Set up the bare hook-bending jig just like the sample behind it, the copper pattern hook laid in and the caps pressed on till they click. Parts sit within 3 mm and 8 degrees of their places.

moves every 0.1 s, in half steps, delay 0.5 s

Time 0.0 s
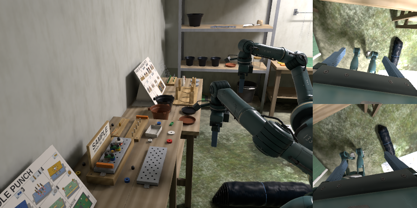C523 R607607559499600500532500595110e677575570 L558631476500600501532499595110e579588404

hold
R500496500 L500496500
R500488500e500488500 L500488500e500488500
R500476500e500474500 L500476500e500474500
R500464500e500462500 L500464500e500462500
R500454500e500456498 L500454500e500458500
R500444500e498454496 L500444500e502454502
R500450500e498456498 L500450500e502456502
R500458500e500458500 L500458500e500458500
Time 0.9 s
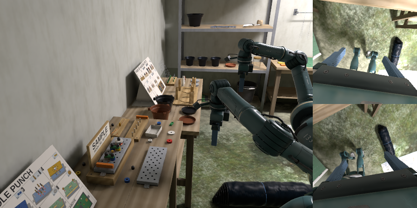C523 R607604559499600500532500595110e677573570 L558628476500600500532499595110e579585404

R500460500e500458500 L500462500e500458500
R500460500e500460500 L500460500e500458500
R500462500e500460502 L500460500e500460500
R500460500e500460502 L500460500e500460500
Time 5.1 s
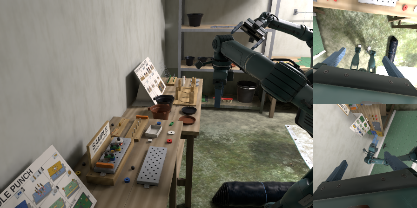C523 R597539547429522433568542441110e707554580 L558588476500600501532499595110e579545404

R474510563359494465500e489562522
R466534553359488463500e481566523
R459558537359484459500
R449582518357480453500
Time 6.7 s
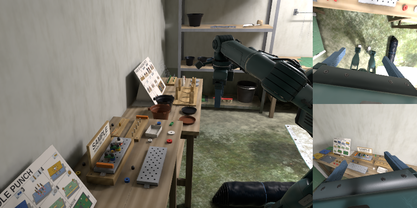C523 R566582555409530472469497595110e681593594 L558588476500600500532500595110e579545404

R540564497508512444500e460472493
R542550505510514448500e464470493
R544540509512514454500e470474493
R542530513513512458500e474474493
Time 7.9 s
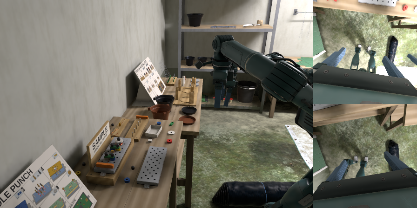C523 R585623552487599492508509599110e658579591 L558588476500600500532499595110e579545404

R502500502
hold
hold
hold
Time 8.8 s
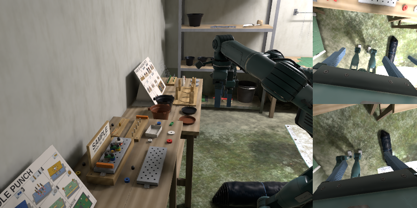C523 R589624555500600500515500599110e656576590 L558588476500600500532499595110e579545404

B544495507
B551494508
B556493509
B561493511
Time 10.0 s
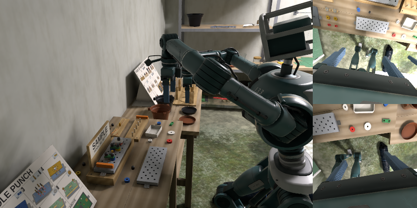C523 R530624573500600500508500600110e594576612 L504588491500600501526499597110e530545421

B559493510
B554494509
B548494508
B540495507
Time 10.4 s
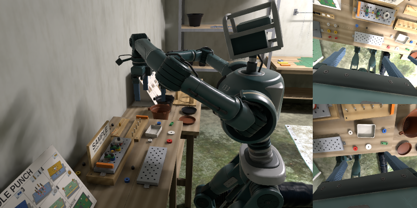C523 R499624580500600500505500600110e562576621 L475588498500600501522499597110e504545429

B533496506
B525497504
B517498502
B508499501
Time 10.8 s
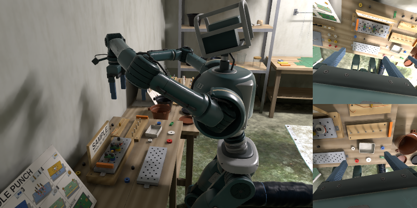C523 R474624585500600500502500600110e536576628 L452588503500600500520499598110e483545434

hold
hold
hold
hold
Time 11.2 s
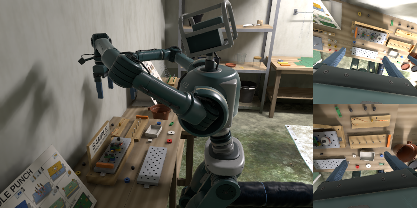C523 R461624588500600500501500600110e523576631 L441588505500600500518499598110e473545437

R502522512500502500460
R507544526500504500460
R514562551500506500460
R518572571500508500460
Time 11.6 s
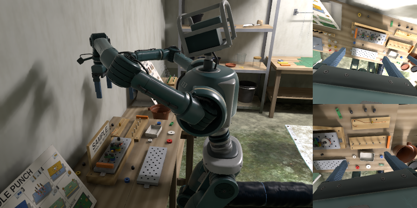C523 R462624588500600500501500600110e523576631 L442588505500600501518499598110e473545437

R521580583500510500460
R521584587500512500460
R521588587502512500465
R521588585502512500500
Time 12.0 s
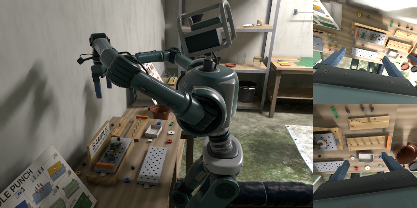C523 R463632593500600500503500600087e527580634 L441588505500600501518499598110e473545437

R520584575500510500500e528518509
R516580559500508500500e516514503
R511572540e502514500
R507564524502504502500e498510500
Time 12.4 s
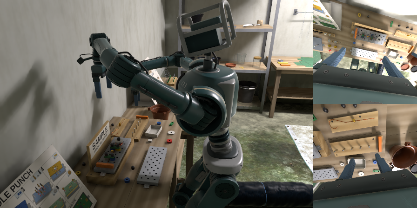C523 R466650612500600500512500599051e537587638 L441588505500600501518499598110e473545437

R502548510e492512498
R500530502
R500514500
hold
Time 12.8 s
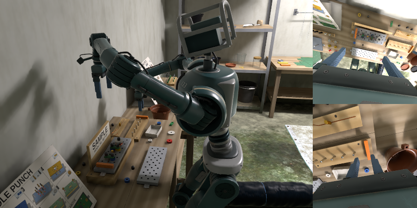C523 R470667625501600500517500598034e540591639 L441588505500600501518499598110e473545437

hold
hold
hold
R498514498
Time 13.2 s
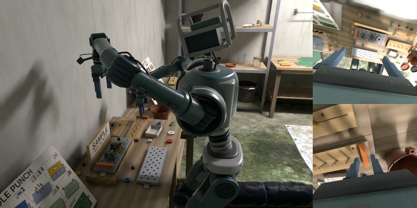C523 R470675626500600500519500598034e539593638 L441588505500600501518499598110e473545437

R496526496500498498500
R496526498
R498518500
hold
R500502500
hold
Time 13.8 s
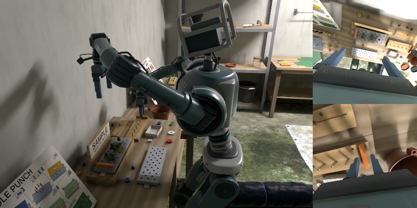C523 R469677625500600500518500598034e538594638 L441588505500600501518499598110e473545437

hold
R500500500500500500466
hold
hold
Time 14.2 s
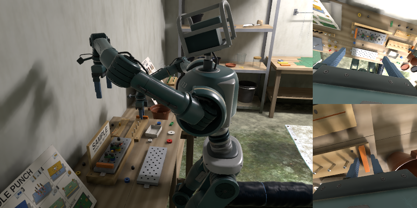C523 R469680625501600500518500598034e537595638 L441588505500600500518499598110e473545437

hold
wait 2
R500488500
R500466500
R500446490
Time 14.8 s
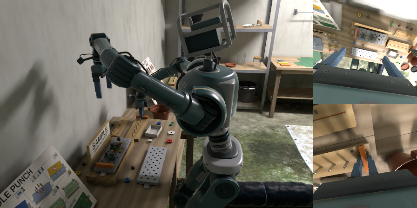C523 R469680625501600500518500598013e537595638 L441588505500600501518499598110e473545437

R501440474
R502446446
R507462412e490484500
R510476386
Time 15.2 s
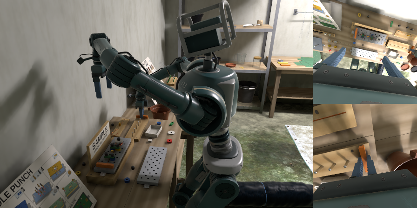C523 R469677625500600500518500598013e538594638 L441588505500600500518499598110e473545437

R510486376
R510494374
R510500372
R510504372e425500471
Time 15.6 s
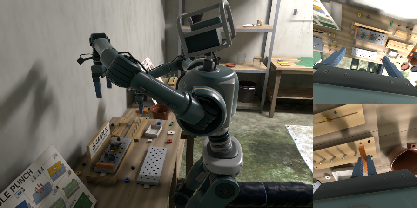C523 R470666614500600500518500598013e539591638 L441588505500600500518500598110e473545437

R510506372
R510506374
R510508374
R510510374
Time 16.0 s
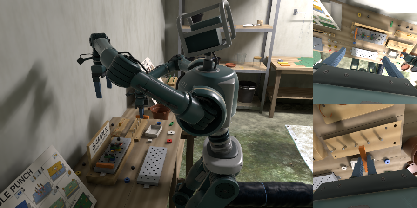C523 R473664588501600501518499598013e528591635 L441588505500600500518500598110e473545437

R510510372e411516419
R510510372e415514409
R510512374e423518401
R510512374
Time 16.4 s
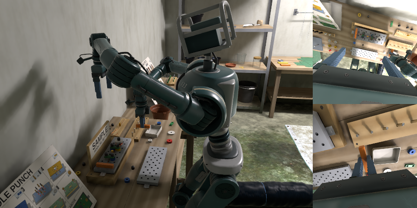C523 R476665560501600501518499598013e510593625 L441588505500600500518500598110e473545437

R510512374
R512512374
R510512374
R510512374e474516375
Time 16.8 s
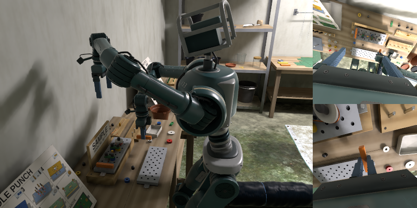C523 R479668530501600500518499598013e491596605 L441588505500600500518500598110e473545437

R510510374
R510510384
R509510404
R504510430
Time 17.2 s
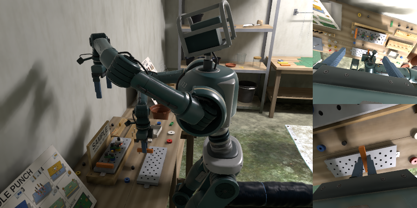C523 R481671506501600500518499598013e481602580 L441588505500600500518500598110e473545437

R501510456
R501510478
R500508492
hold
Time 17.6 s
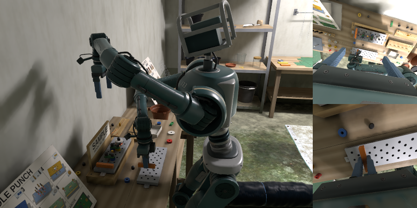C523 R484673482502600500518499598013e480606556 L441588505500600500518499598110e473545437

hold
hold
hold
hold
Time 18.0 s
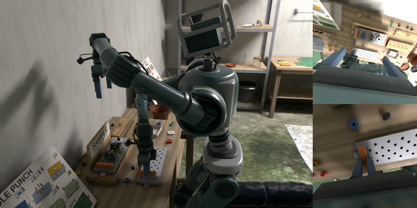C523 R485675475501600500518500598013e482608550 L441588505500600500518499598110e473545437

hold
R502504500500500502500
R504508500
R504512500500502502500
R502514500
R500520500
R500522500
R500514500
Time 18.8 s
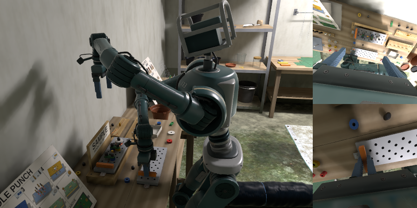C523 R485676475500600500518500598013e482608550 L441588505500600501518499598110e473545437

hold
hold
R500500500
hold
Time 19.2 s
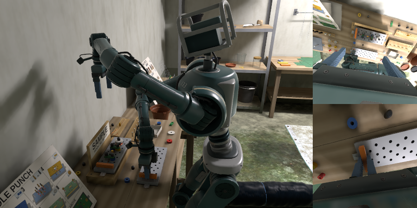C523 R485679475500600500519500598013e482610549 L441588505500600501518499598110e473545437

hold
hold
R500500500500500500511
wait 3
R500492500
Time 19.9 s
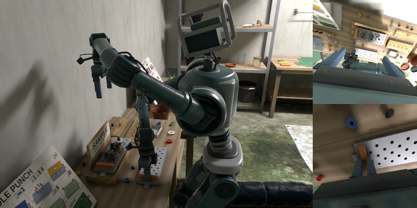C523 R485680475500600500519500598013e482610549 L441588505500600501518499598110e473545437

R500474500
R500460506
R495462520500498500500
R486470546
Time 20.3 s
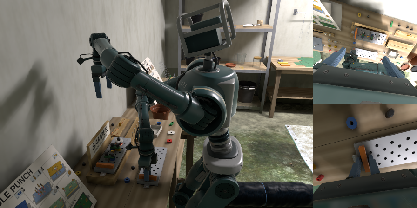C523 R485680475500600500519500598024e482610549 L441588505500600501518499598110e473545437

R477480579500496500500
R470486607502494500500
R468490619502494500500e504478614
R468492621500494498500e512474612
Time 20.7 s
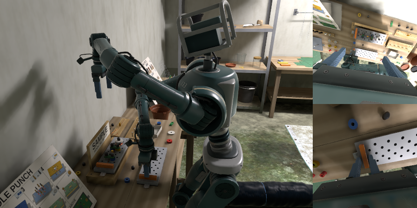C523 R485673478500600500518500598024e481607552 L441588505500600501518499598110e473545437

R468496621500492498500
R468498621500492500500
R468498621500494500500
R468498621502494498500
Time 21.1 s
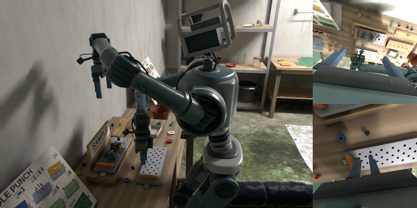C523 R478669501499600500514500599024e480603572 L441588505500600501518499598110e473545437

R466500623502494498500e551480588
R468502623502494500500e553480578
R468502621500494500500
R470504613500494500500
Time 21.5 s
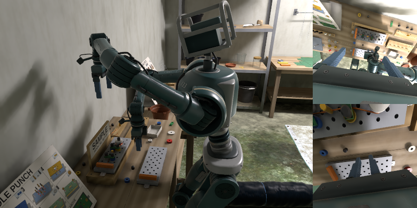C523 R471669524499600499509501600024e487599597 L441588505500600501518499598110e473545437

R473508597500494500500
R479510575
R488510550502498500500
R493508528502498500500
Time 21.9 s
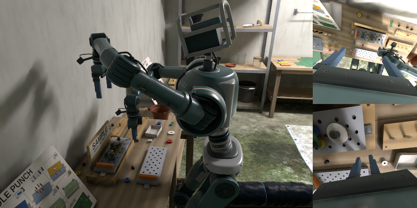C523 R464669550500600500505500600024e499596615 L441588505500600501518499598110e473545437

hold
hold
hold
hold
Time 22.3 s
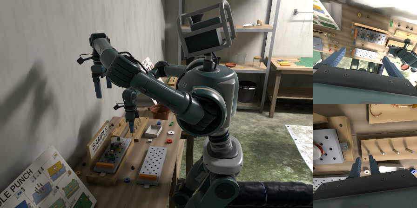C523 R459671567500600500501500600024e506596622 L441588505500600501518499598110e473545437

hold
R500518500
R502534500
R502536500e496508496
R500524500
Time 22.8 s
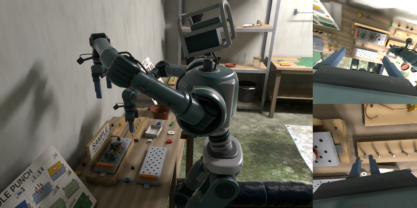C523 R459671568500600500501500600024e507596622 L441588505500600501518499598110e473545437

R500510500
hold
R500500500
hold
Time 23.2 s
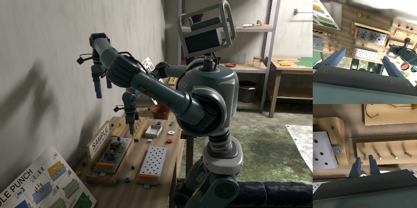C523 R459676568500600500501500600024e506598622 L441588505500600500518499598110e473545437

R500500500500500500476
hold
hold
hold
hold
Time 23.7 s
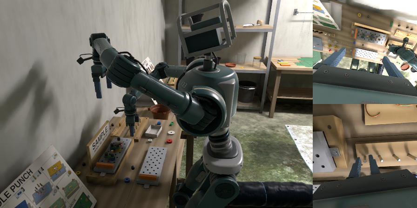C523 R459678568500600500501500600024e506598621 L441588505500600500518499598110e473545437

hold
R500496500
R500474500
R500452498
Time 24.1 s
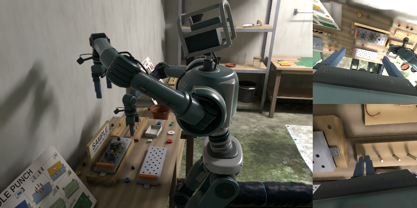C523 R459678568500600500501500600007e506598621 L441588505500600501518499598110e473545437

R505446484
R513452464
R526466431
R537480399
R546492383e444500444
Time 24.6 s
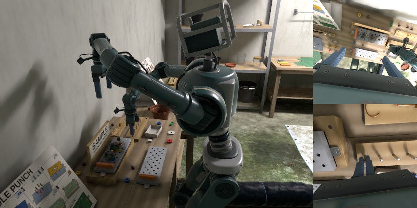C523 R459674568500600500501500600007e507596622 L441588505500600501518499598110e473545437

R548498382e440502432
R548504380
R548508378
R548510380
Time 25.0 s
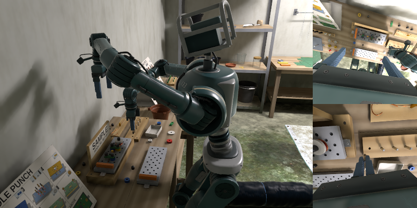C523 R463665557500600500501500600007e501594618 L441588505500600500518500598110e473545437

R548510380
R548512380e462522389
R546512381e470516383
R539512399
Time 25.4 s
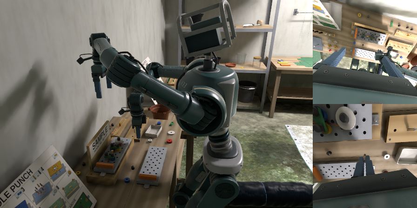C523 R475666528500600501501499600007e489597601 L441588505500600500518500598110e473545437

R533512419
R522512447
R513512468
R505510484
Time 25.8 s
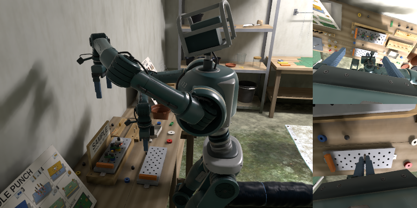C523 R486668503500600501501499600007e481601577 L441588505500600500518500598110e473545437

R502510494
hold
hold
hold
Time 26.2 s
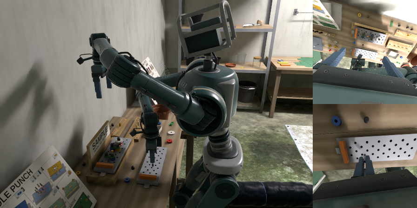C523 R491671490500600500501500600007e480604564 L441588505500600500518499598110e473545437

hold
hold
R500502502
R500508502500500502500
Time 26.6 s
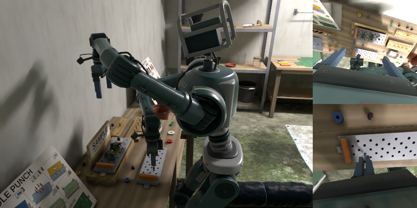C523 R492672489501600500501500600007e480605563 L441588505500600500518499598110e473545437

R502512502
R502516500
R500522500
R500528502
R500518502
R500506500500500500500
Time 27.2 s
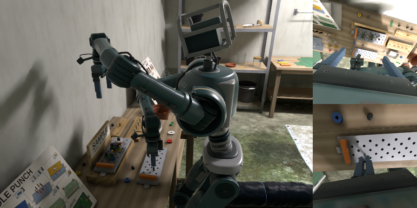C523 R492673490500600500501500600007e480606563 L441588505500600501518499598110e473545437

hold
hold
R500502500500500500517 L500500500500500500460
L500500500500500500460
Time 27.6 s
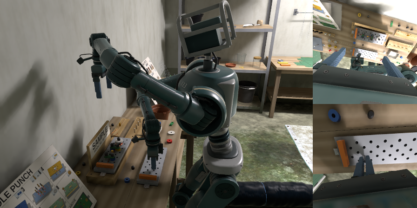C523 R492678489500600500501500600007e481608563 L441588505500600501518499598110e473545437

L500500500500500500460
L500500500500500500460
L500500500500500500460
L500500500500500500462
hold
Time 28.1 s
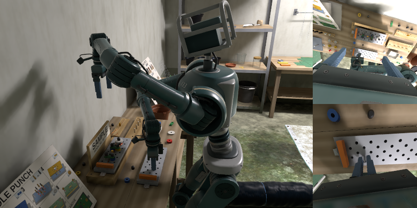C523 R492678490500600500501500600021e481609563 L441588505500600501518499598099e473545437

hold
hold
hold
R500486500 L502512498
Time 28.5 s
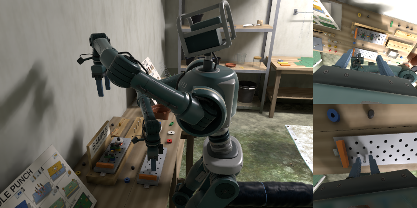C523 R492678489500600500501500600024e481609563 L441588505500600501518499598058e473545437

R500462500 L506536492
R496452508 L513560484
R491462524 L519576475
R484476550 L523588471e495526456
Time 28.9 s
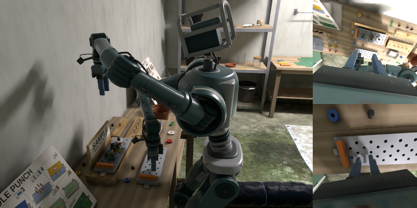C523 R492678489500600500501500600024e481609563 L441588505500600501518499598043e473545437

R473486583 L525594467e497526458
R464492607 L527600467e495532460
R462496615 L527604467e493538464
R462500617 L527608465e493542468
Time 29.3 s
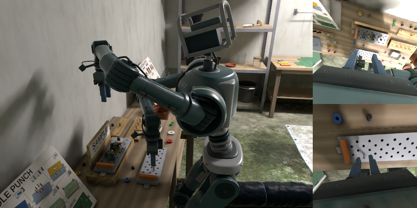C523 R491670492500600499501501600024e480604566 L444599501500600500518500598043e471549431

R462502617 L525608465e493544472
R462504619 L527608467e493544476
R462506619 L527608467e493544482
R462506619502500498500 L527606465e495542482
